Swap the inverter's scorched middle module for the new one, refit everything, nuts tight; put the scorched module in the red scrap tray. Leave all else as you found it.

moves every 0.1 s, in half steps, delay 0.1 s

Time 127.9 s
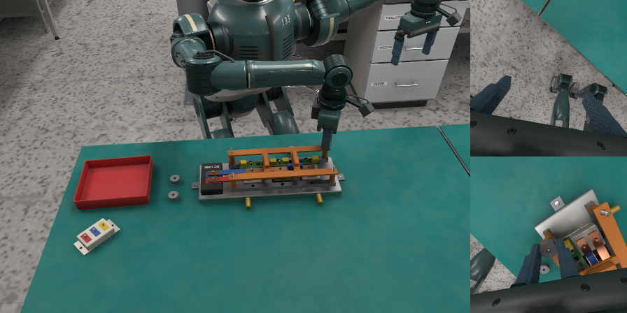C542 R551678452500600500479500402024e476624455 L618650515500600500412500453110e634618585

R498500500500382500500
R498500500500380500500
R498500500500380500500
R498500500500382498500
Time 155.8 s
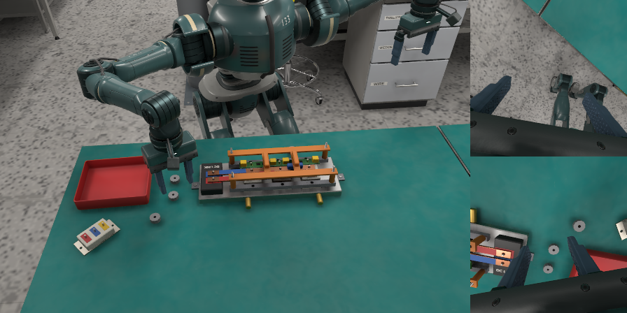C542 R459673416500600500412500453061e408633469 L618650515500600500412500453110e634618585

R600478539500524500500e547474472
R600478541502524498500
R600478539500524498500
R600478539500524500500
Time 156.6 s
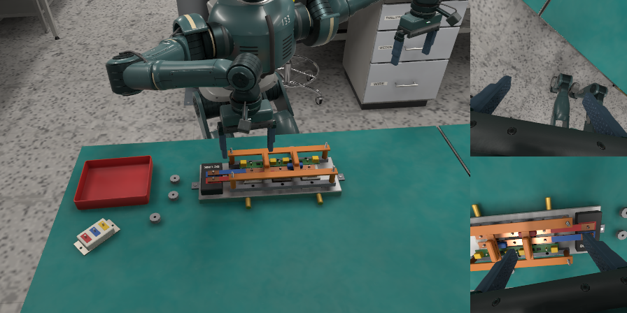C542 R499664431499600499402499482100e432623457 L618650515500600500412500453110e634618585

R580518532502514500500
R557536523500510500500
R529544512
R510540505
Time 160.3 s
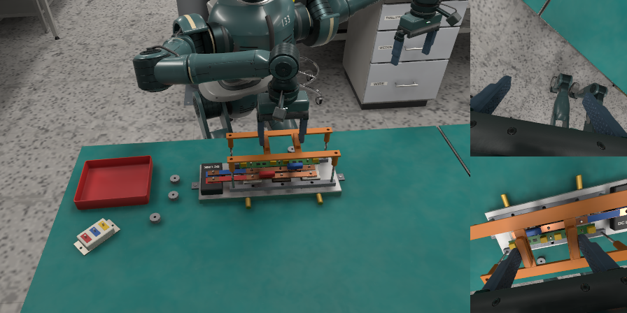C542 R520662439500600500400500495086e447619455 L618650515500600500412500453110e634618585

R475474451
R464502426
R457526410
R453540405
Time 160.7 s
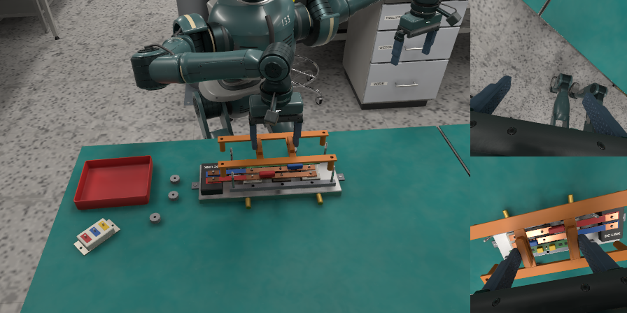C542 R514659427500600500400500495086e446619455 L618650515500600500412500453110e634618585

R453546405
R455550408
R457554410
R458560414
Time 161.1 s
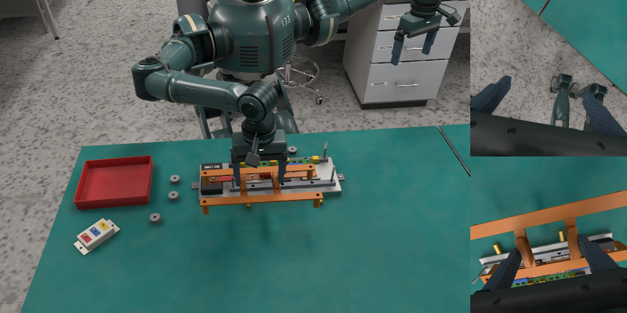C542 R504669408500600501400500495086e446625454 L618650515500600500412500453110e634618585

R464566422
R475564447498500500500
R487556471
R497538488
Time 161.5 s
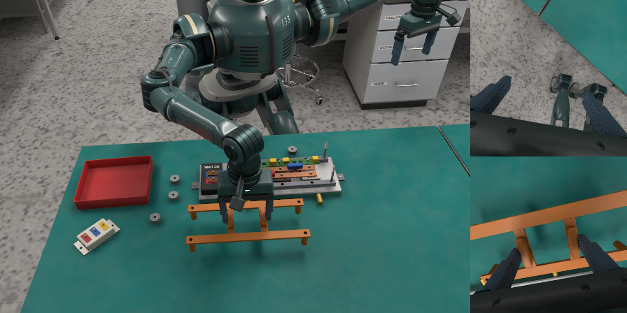C542 R497683394500600500400500495086e449631452 L618650515500600500412500453110e634618585

R500522496
R502508500
hold
hold
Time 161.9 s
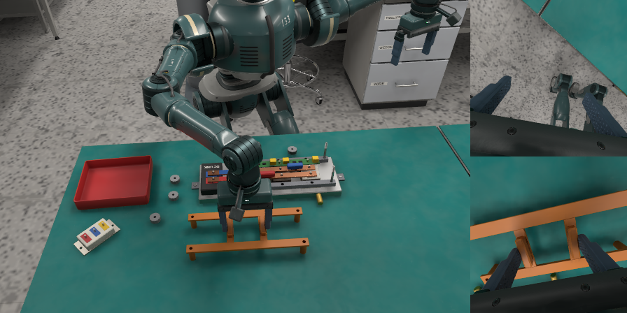C542 R497687393500600500400500495086e450634451 L618650515500600500412500453110e634618585

R500502500
hold
R500502500
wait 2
R500502502
R500504502
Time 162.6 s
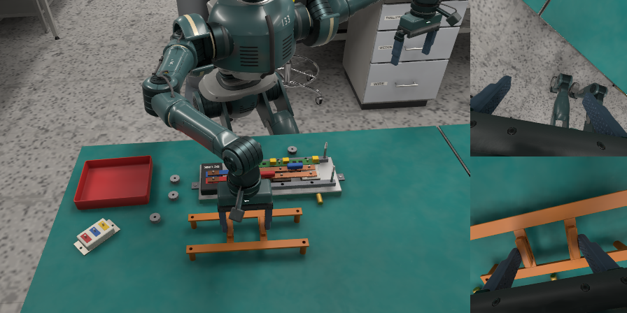C542 R497687393500600500400500495086e450634451 L618650515500600500412500453110e634618585

R500504500
hold
hold
R500504500500500498515
R500502500
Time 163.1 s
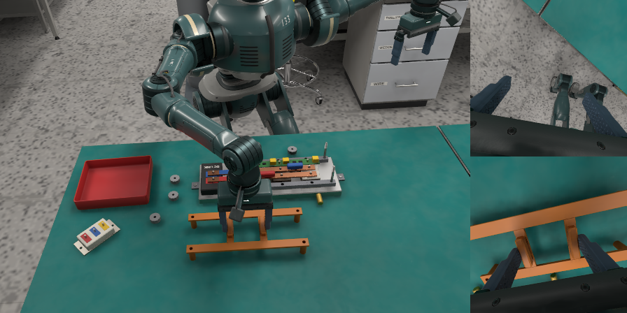C542 R497687393500600500400500495086e450634451 L618650515500600500412500453110e634618585

hold
hold
hold
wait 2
R500484500
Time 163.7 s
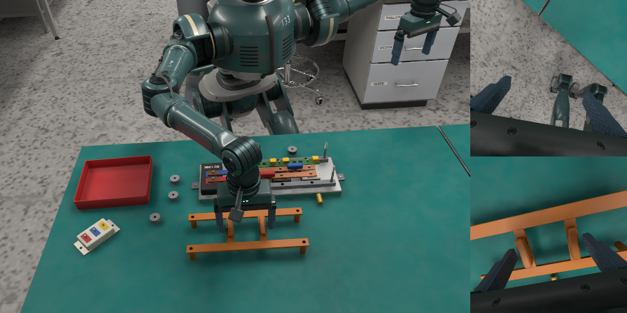C542 R497688393501600500400501495101e449635451 L618650515500600500412500453110e634618585

R502470504500496500500
R509456522500478500500e490472505
R516452545498454502460
R521458563498430502460
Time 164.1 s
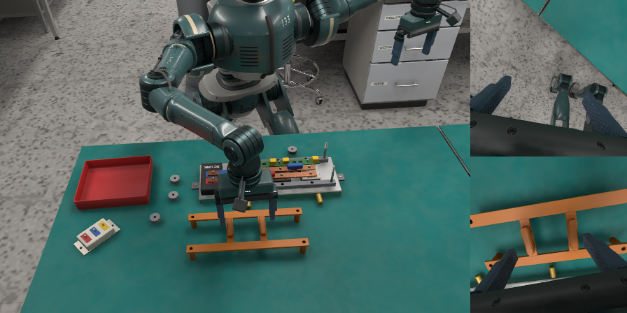C542 R498681396500600500401500485101e448632452 L618650515500600500412500453110e634618585

R524468575500412500460
R526480577502404500460
R526486577500404500460
R526490577500404500460
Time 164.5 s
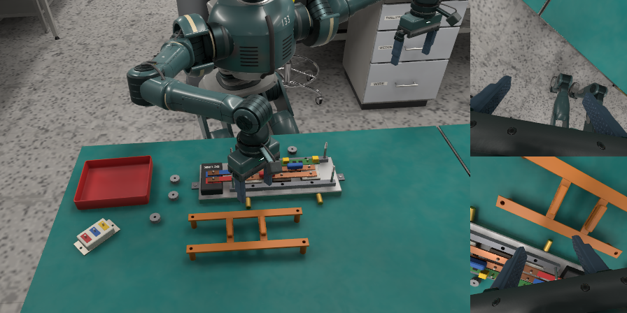C542 R503675412500600500429500429066e442628453 L618650515500600500412500453110e634618585

R526494577500404500464
R528506580502410500500
R526518573502424500500e498502500
R517526551502452500500
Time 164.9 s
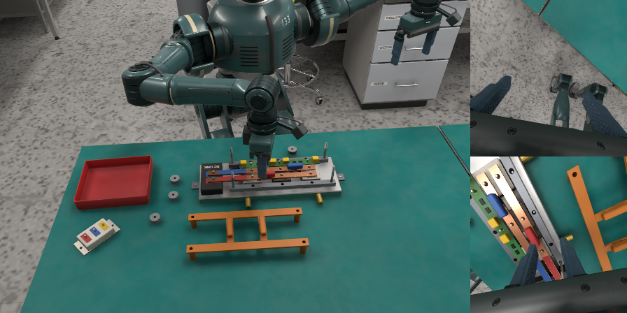C542 R509675428500600500489500401030e439628454 L618650515500600500412500453110e634618585

R509526526500478500500
R504518508
hold
R500502500
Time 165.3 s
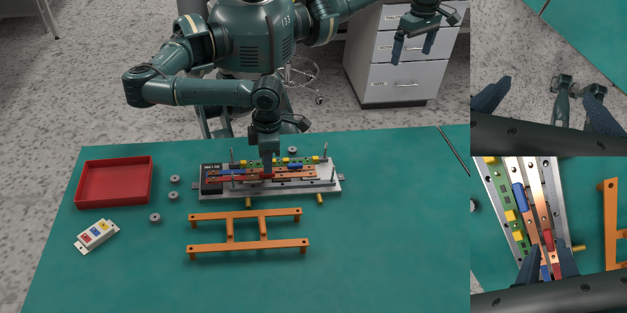C542 R511679433500600500505500400025e439629454 L618650515500600500412500453110e634618585

hold
hold
R498506498
R500512498
R500520500
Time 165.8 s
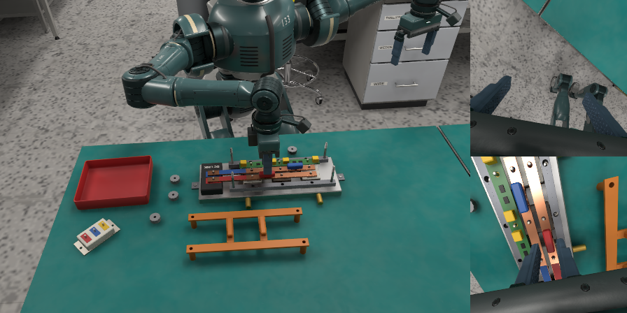C542 R511680433500600500504500400025e439630454 L618650515500600500412500453110e634618585

R500522500
R500520500
R500516500
R500510500
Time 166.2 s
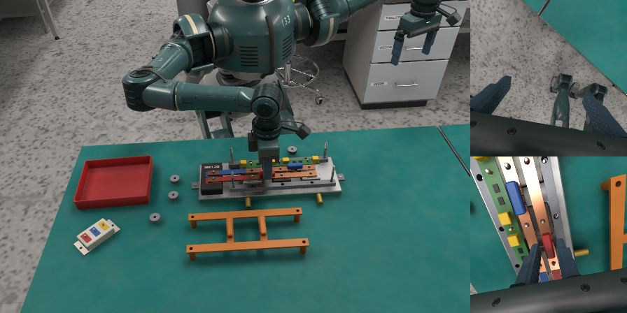C542 R511684433500600500504500400025e439632454 L618650515500600500412500453110e634618585

hold
hold
R500498500500500500475
hold
hold
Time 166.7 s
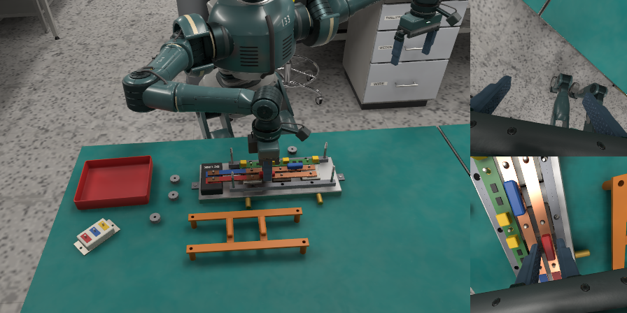C542 R511685433500600500504500400025e439632454 L618650515500600500412500453110e634618585

hold
hold
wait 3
R500490500
R500478500
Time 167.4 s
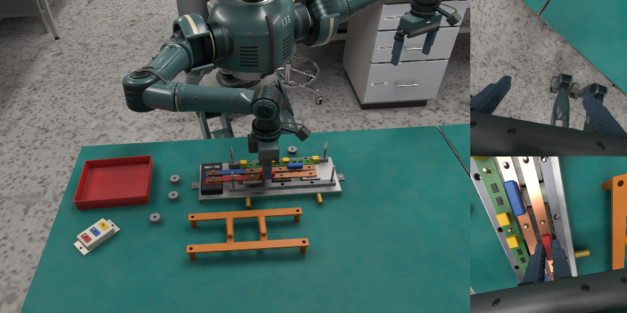C542 R511685433500600500504500400012e439632454 L618650515500600500412500453110e634618585

R500458500
R502444500500498500500
R514434505500492500500
R532436510500482500500
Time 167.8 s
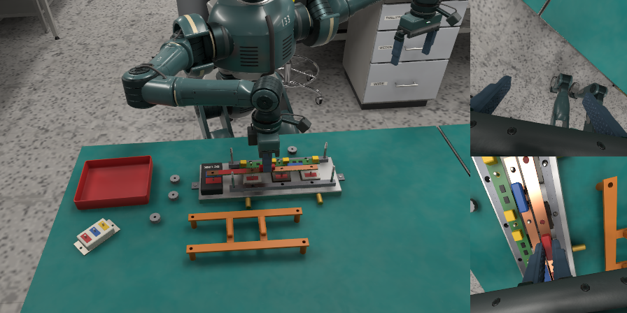C542 R511677433500600500505500400012e439629454 L618650515500600500412500453110e634618585

R563450517500462502500
R589468523500444502500
R603486527500430500500
R607498530500422498500
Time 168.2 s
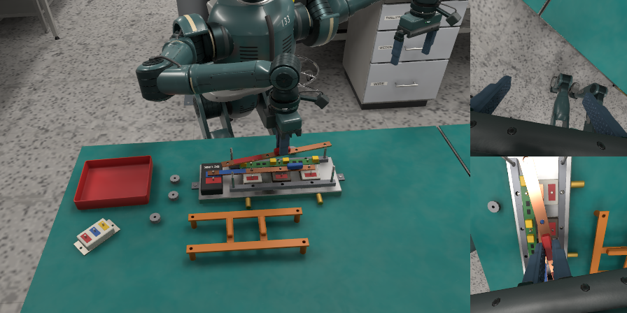C542 R523667436499600500530500405012e451624453 L618650515500600500412500453110e634618585

R607504530500418498500
R609506530500416500500e603496517
R607506528498416500500
R607508528498416498500
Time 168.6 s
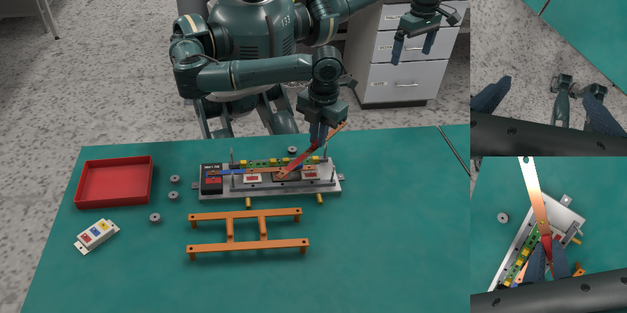C542 R545667442499600501577501437012e473624455 L618650515500600500412500453110e634618585

R603516527500422498500
R599526527500432498500
R579544522498448500500
R555562513498464500500
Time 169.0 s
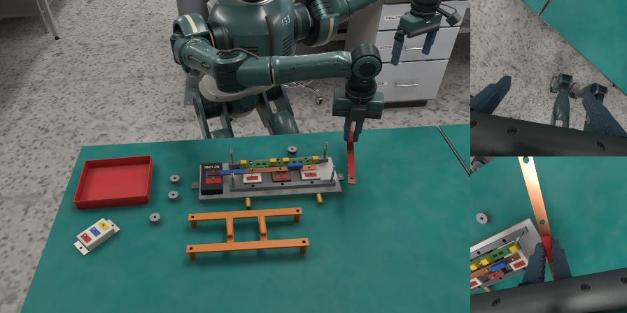C542 R567670448500600501599500488012e494626462 L618650515500600500412500453110e634618585

R528582503500482498500
R510590501500494498500
R500578500
R498556498
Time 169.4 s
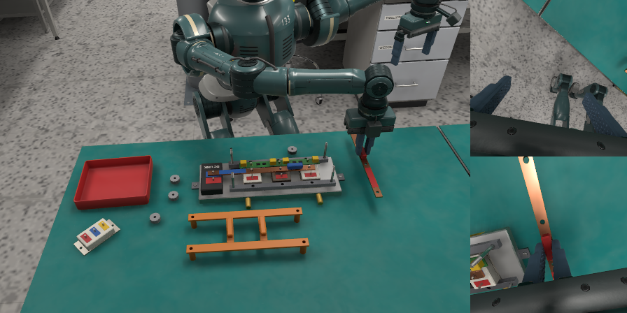C542 R575686450500600500600500505012e501635465 L618650515500600500412500453110e634618585

R500534500
R500520500
R500508500
hold
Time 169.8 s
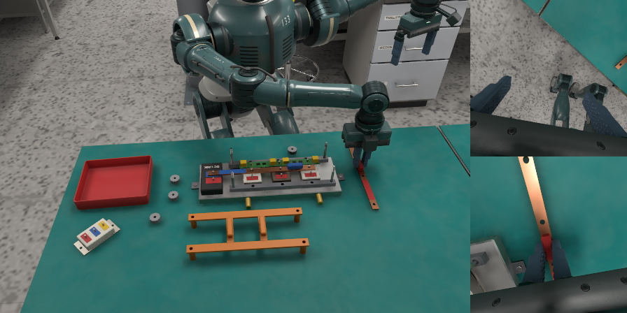C542 R574695450500600500600500505012e501639465 L618650515500600500412500453110e634618585

hold
hold
R500500500
R500502500
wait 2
R500502500498500500513
hold
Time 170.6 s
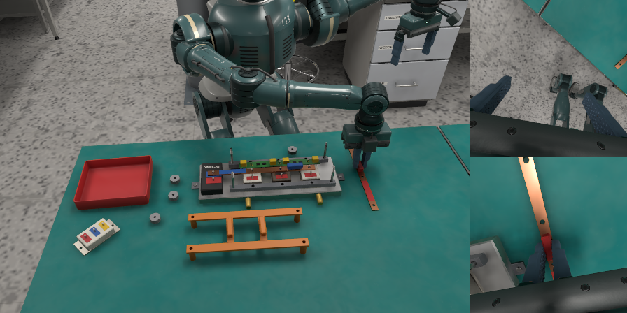C542 R574696450500600501600500504012e501640465 L618650515500600500412500453110e634618585

hold
R500500500500500500500
hold
hold
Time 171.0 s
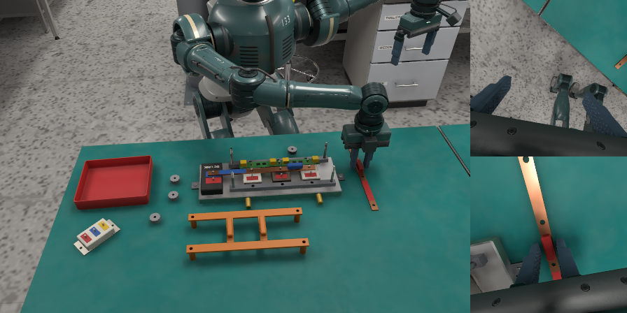C542 R574696450500600500600500504025e501640465 L618650515500600500412500453110e634618585

hold
R500482500
R500460500
R496434498500504500500
R486420497500512500500
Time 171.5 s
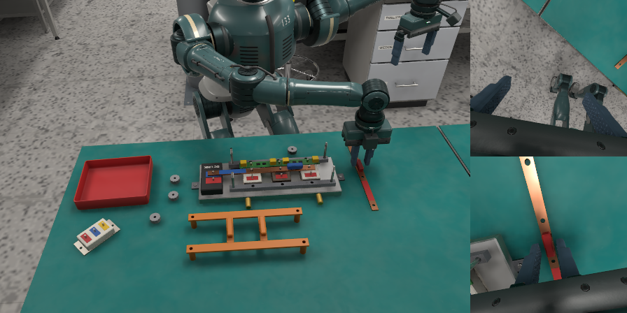C542 R574692450500600500600500504025e501638465 L618650515500600500412500453110e634618585

R458418492500542500500
R431428484500572500500
R413446479502592500500
R407460479502602502500
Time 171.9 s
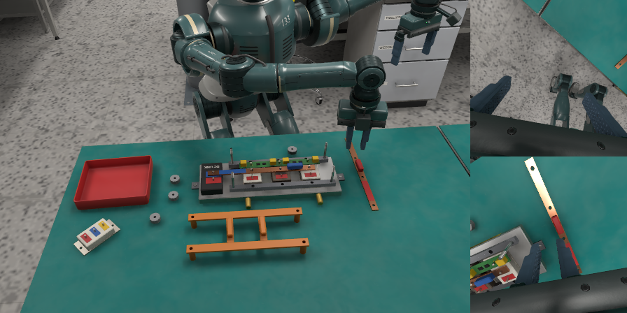C542 R567676448500600500597499476025e493629461 L618650515500600500412500453110e634618585

R405470479502608502500
R403476477500608500500
R399488477502604500500
R401502479502594500500
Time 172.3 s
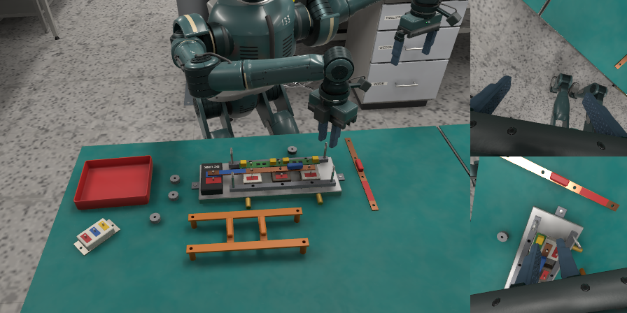C542 R547669444500600500554499416025e473625455 L618650515500600500412499453110e634618585

R425524484502566502500
R452544490500538502500
R478554495500518502500
R494546498e490514497
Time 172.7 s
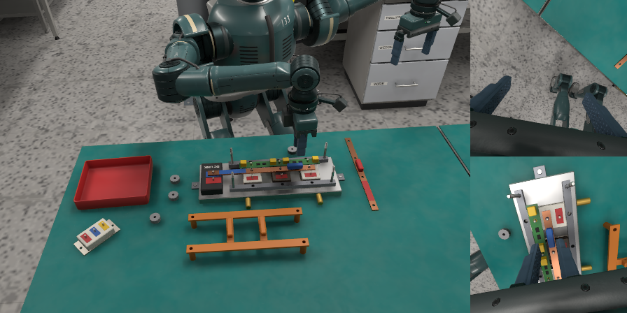C542 R531673440500600500507500400025e457626452 L618650515500600500412500453110e634618585

R500528500
hold
hold
hold
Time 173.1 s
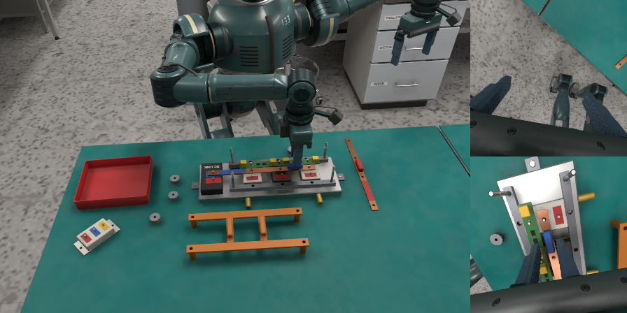C542 R530679440500600500505500400025e456629452 L618650515500600500412500453110e634618585

R502504500
R502512500
R500520498
R500522498
R500520500
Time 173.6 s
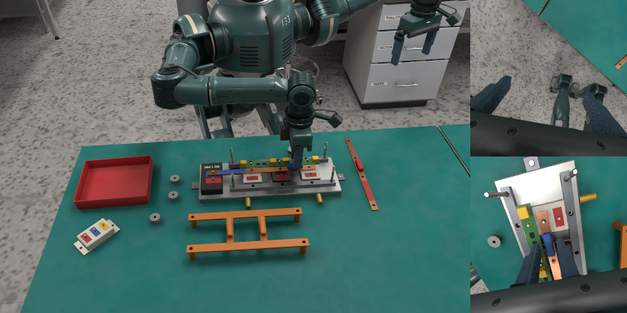C542 R530682440500600500505500400025e456630452 L618650515500600500412500453110e634618585

R500516500
R500510500
hold
R500500500
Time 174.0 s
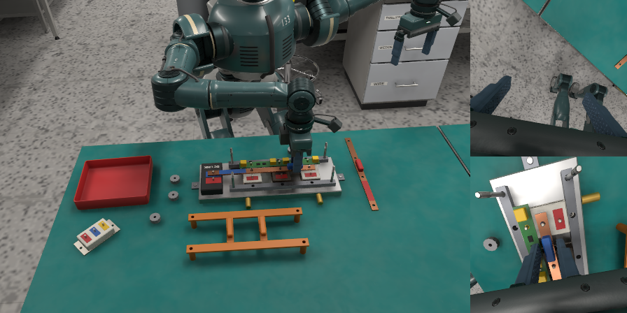C542 R530685440500600500505500400025e456631452 L618650515500600500412500453110e634618585

R500500500500500500475
hold
hold
hold
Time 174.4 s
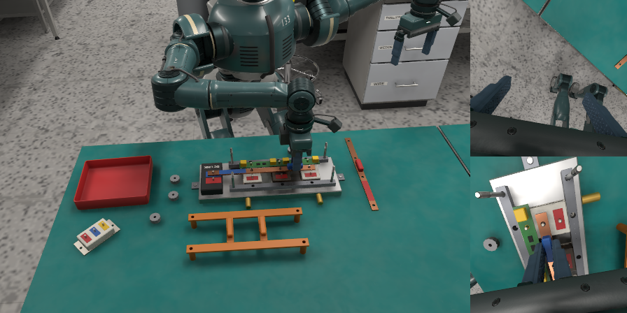C542 R530685440500600500505500400013e456631452 L618650515500600500412500453110e634618585

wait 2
R500488500
R500476500
R500454500
R498438502
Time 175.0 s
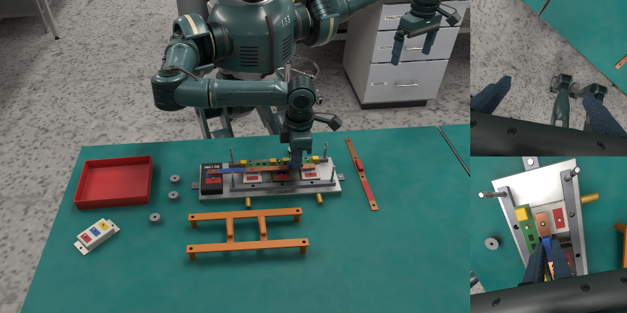C542 R530684440500600500505500400012e456630452 L618650515500600500412500453110e634618585

R493428510
R483432521
R462454542
R445482561
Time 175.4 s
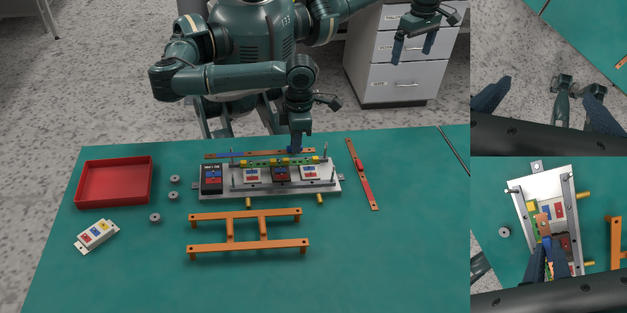C542 R528670442500600500505500400012e455624453 L618650515500600500412500453110e634618585

R434508575
R432528577e429506510
R438550569
R451568556
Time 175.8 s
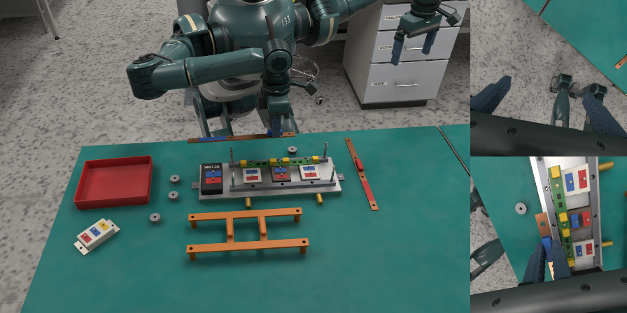C542 R516670456501600499505499400012e441624455 L618650515500600500412500453110e634618585

R470586535
R487594515
R498582504
R500560500
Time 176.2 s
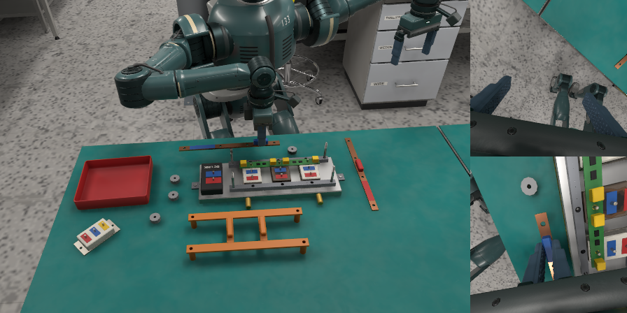C542 R509684464500600500505500400012e434632455 L618650515500600500412500453110e634618585

R500536500
R500520500
R500508500
hold
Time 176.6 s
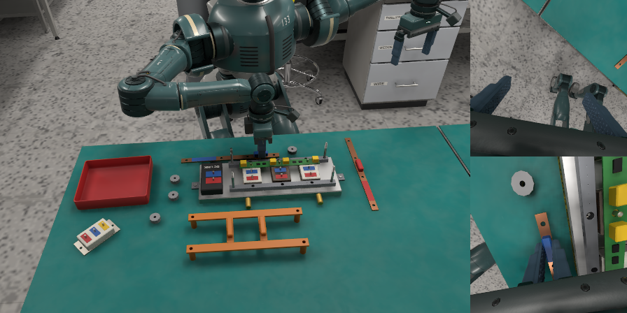C542 R509695464500600500505500400012e434636454 L618650515500600500412500453110e634618585

hold
R500502500
R500504500
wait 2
R500502500
R500500500500500500513
hold
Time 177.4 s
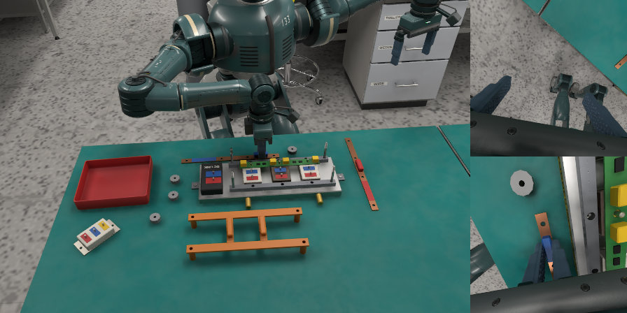C542 R509696464500600500505500400013e435636454 L618650515500600500412500453110e634618585

R500498500
hold
hold
hold
R500484500 L500500500500500500460
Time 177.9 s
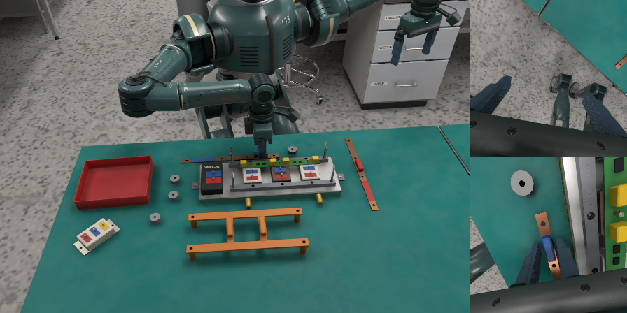C542 R509696464500600500505500400025e435636454 L618650515500600500412500453110e634618585

R500464500e498478502 L500500500500500500460
R500434498500498500500e498466504 L500500500500500500460
R502416496500488500500e500460506 L498500498500498500460
R509422486500454500500e508466504 L489504485500494502460
